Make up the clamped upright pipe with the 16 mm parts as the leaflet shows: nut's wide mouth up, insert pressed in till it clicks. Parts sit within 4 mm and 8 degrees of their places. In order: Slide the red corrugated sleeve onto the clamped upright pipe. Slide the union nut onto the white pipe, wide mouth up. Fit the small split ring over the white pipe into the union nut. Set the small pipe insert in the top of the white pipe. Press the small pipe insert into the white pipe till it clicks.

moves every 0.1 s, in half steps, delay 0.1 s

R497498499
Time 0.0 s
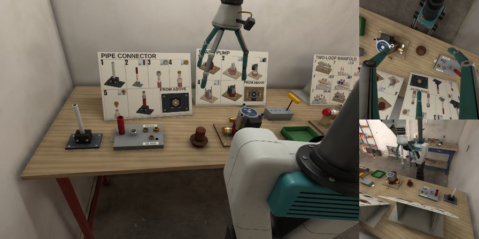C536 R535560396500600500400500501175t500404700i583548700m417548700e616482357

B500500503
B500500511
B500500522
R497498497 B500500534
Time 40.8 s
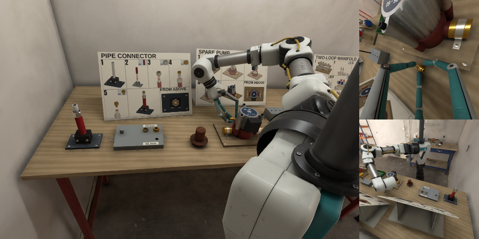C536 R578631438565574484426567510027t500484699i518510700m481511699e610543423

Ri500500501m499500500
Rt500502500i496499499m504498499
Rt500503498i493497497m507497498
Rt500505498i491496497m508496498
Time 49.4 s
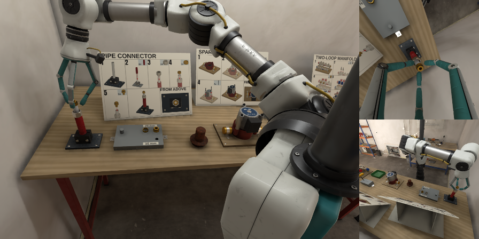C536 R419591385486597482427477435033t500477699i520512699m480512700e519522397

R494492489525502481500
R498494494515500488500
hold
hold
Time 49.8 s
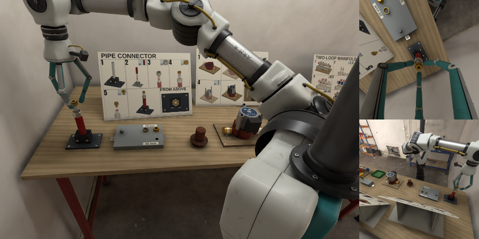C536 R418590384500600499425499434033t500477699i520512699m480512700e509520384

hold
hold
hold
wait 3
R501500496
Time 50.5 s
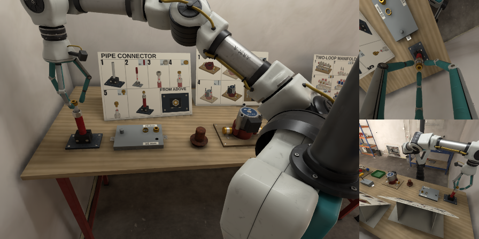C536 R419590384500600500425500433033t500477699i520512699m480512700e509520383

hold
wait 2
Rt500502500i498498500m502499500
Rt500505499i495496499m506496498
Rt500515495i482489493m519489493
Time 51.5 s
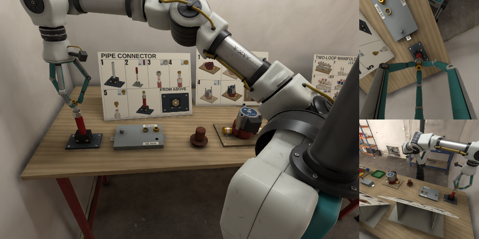C536 R418590384500600500425500433022t500482699i515508699m486508699e509520383

Rt500537483i456475474m544474474
Rt500534484i457474474m543475474
R501502496t500534484i457473473m544474473
R501508496t500535484i456472472m545474472
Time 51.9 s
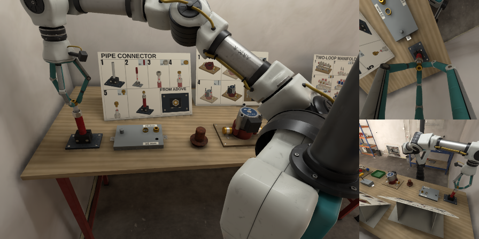C536 R419590384500600500425500433014t500486697i511508697m489507697e509520383

R501512496i455472471m546473471
R501514496t500538482i452471469m548472469
R501518496t500538481i452470468m549471468
R501522496
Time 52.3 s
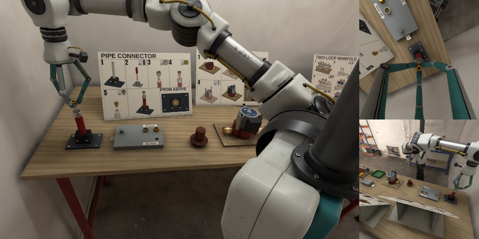C536 R419591384500600500425500433014t500487697i511508697m489507697e509520384

R501524496
R501526496
hold
R501524496
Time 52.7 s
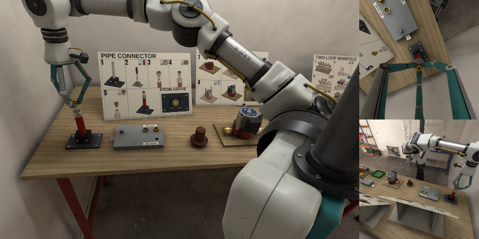C536 R419591384499600500425499434014t500487696i511508697m489507697e509521384

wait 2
R501514496
R501504496
R501498496
R501494496
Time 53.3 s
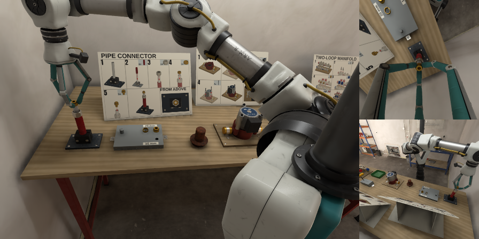C536 R418591384500600500425500433014t500487696i511508697m489507697e508521384

R502492495
R502490495
hold
hold
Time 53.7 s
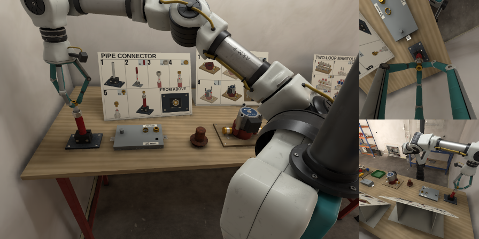C536 R418591384500600500425500433014t500486696i511508697m489507697e509520384

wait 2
R501494496t500530487i462477478m538478478
R501496496t500511497i486492495m514492495
Rt500499500i500500501m500500501
R501498496t500499500i501501500m499501500
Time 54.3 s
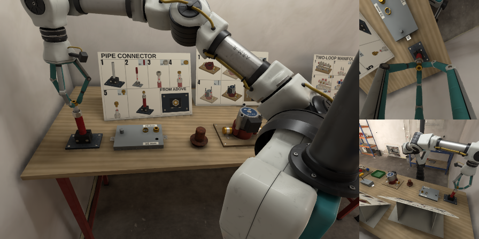C536 R418591384500600500425500433015t500486697i511508697m488507698e509520384

Rt500499499i501501499m499501499
R501498497t500499499i501501499m499501499
R501488497t500496500i505503500m495503500
R501474496t500492502i506503501m493504501
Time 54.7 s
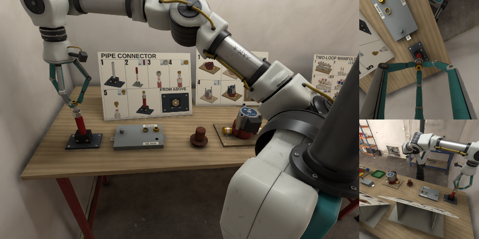C536 R418590384500600500425500433020t500483697i514509697m486508698e509520384

R501452496i506503501
R502434495i504501501m496502501
R503420497t500499501i503501501
R503416497
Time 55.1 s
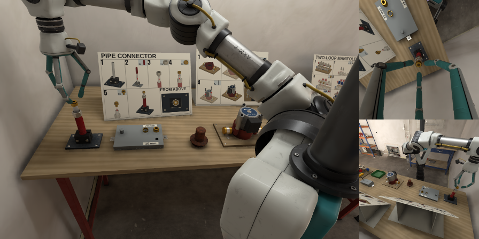C536 R418583384500600500426500433036t500475699i520512698m479512699e508518382

R501418497
R501426496
R501442497
R502460495
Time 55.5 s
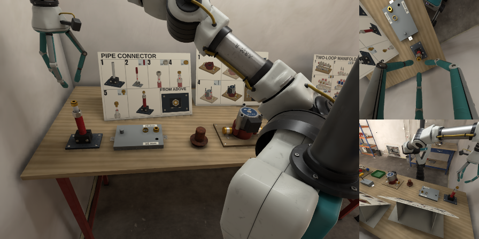C536 R418569384500600500425500433037t500475699i522513699m479512699e506516376

R503478497
hold
R501496497
hold
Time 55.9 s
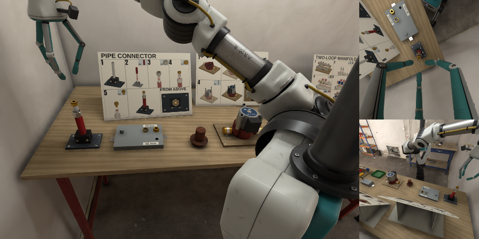C536 R419564384500600500425500433037t500475699i522513699m479512699e505516373

hold
hold
hold
hold
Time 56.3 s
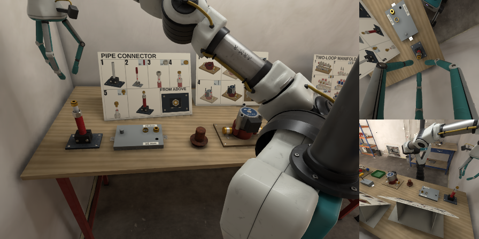C536 R418564384500600500425500433037t500475699i522513699m479512699e504516373

hold
hold
hold
hold
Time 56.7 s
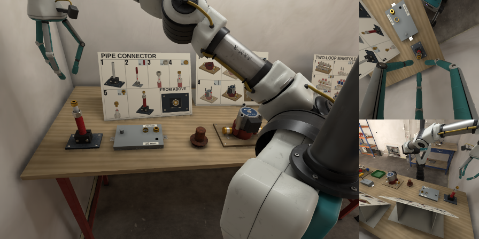C536 R418564384500600500425500433037t500475699i522513699m479512699e504516373

hold
hold
hold
hold
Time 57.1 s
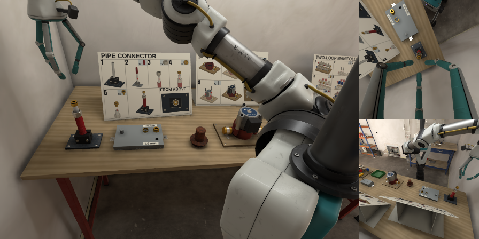C536 R418564384500600500425500433037t500475699i522513699m479512699e504516373

done
